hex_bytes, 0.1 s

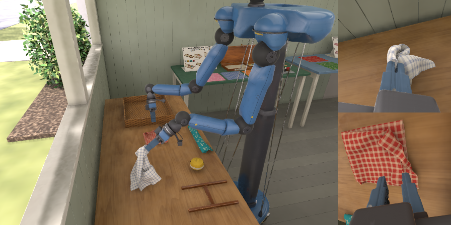R -126 833 1425, 8 92 -37, -22 38 90, 24. L -113 697 925, -76 63 -17, 6 33 94, 2. Base. Camera 929, -1 48 88, 100 2 0

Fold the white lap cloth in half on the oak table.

800800800800800800BF58777EB790800800800F3C800800800
